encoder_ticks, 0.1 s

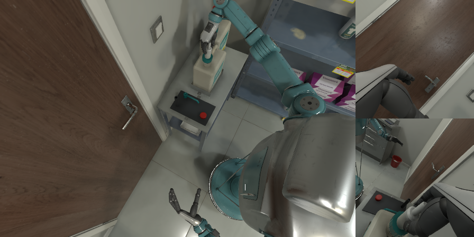R joints 81 56 -34 42 89 -111 -74, 490 -514 356, -10 3 -99, 44 90 -2, 14, tips 15 27 124, 15 67 125, 6 45 63. L joints -20 48 -20 124 46 20 70, 377 160 261, 35 -93 7, -92 -36 -12, 96, tips 15 12 123, 21 -106 124, 4 -106 125. Torso joints 301. Base. Camera 362 143 1131, 18 -31 -93, -94 -35 -6
2975,2690,1663,2526,3065,790,1204,14,15,27,124,15,67,125,6,45,63,1823,2595,1824,3461,2572,2280,2839,96,15,12,123,21,-106,124,4,-106,125,301,0,0,2048

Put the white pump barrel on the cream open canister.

2938,2700,1677,2547,3077,816,1232,0,17,49,117,18,45,118,6,45,63,1823,2595,1823,3461,2572,2280,2839,96,15,12,123,21,-106,124,4,-106,125,301,0,0,2048
